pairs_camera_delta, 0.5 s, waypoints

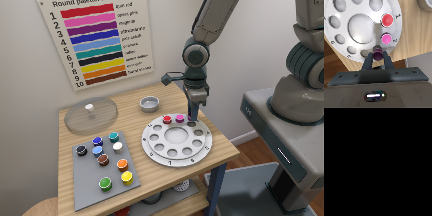R 105 21 657, 5 78 62, -15 -61 78, 29. Base. Camera 1317, -6 -78 -63

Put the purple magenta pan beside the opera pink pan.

position x=+1 y=+16 z=+11 grip=-3 | base forward=+0 left=+0 turn_left=+0.0
